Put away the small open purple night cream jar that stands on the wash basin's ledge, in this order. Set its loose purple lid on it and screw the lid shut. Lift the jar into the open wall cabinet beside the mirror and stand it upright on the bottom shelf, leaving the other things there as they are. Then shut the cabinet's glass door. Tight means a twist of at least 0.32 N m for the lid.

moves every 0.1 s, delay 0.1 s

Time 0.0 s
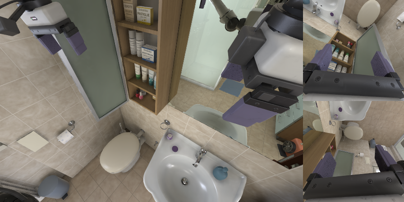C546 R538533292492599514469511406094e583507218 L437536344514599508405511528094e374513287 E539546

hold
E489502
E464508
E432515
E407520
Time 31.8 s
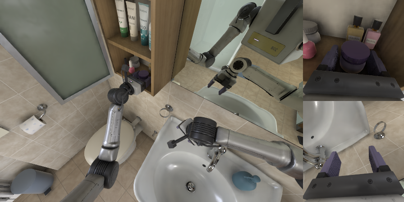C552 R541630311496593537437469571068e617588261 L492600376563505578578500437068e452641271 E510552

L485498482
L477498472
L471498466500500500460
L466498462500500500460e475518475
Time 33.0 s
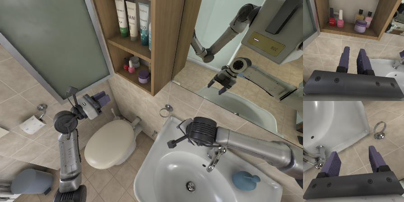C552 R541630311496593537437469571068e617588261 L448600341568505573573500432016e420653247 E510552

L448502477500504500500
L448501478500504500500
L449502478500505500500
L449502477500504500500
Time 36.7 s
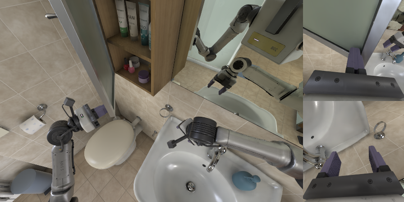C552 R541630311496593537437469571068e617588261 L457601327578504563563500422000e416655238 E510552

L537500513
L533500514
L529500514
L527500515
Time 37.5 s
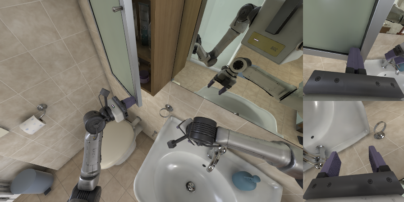C552 R541630311496593537437469571068e617588261 L483601339578504563563500422000e435654250 E510552

L515500513
L513500512
L511500510
L510500509
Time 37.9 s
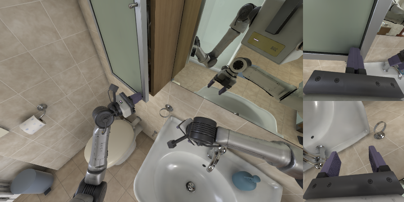C552 R541630311496593537437469571068e617588261 L489601344578504563563500422000e440652254 E510552

L506500506
hold
hold
hold
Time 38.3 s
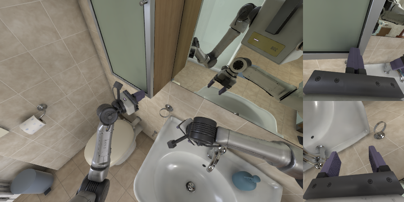C552 R541630311496593537437469571068e617588261 L492601347578504563563500422000e442651256 E510552

L494502493500500500540
L487503485500500500540
L479505475500500500540
L475506469500500500540e478511473
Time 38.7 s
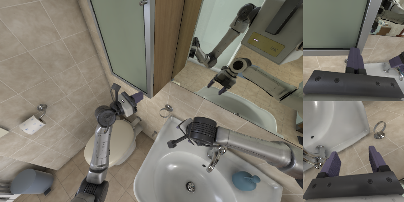C552 R541630311496593537437469571068e617588261 L489602344578504563563500422000e440653253 E510552

L475506468500500500540e476510470
L476506471500500500540
L483504478500500500540
L489503486500500500537
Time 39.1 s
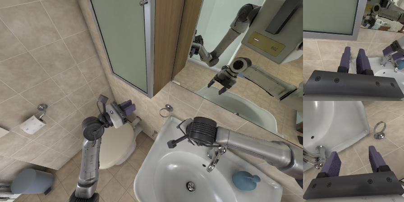C552 R541630311496593537437469571068e617588261 L479604331577504563563500422023e432657242 E510552

L495501494
hold
hold
L500500500
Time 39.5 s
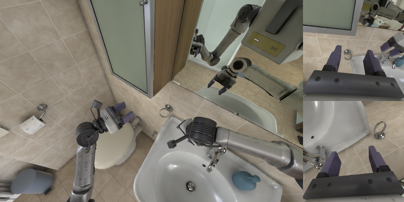C552 R541630311496593537437469571068e617588261 L476605327577504563563500422059e429657238 E510552

hold
hold
hold
hold
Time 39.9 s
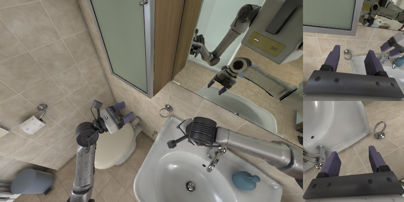C552 R541630311496593537437469571068e617588261 L476605327577504563563500422060e429657238 E510552

hold
hold
hold
hold
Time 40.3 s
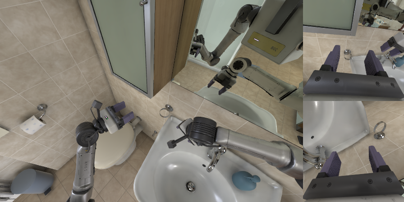C552 R541630311496593537437469571068e617588261 L476605327577504563563500422060e429657238 E510552

done
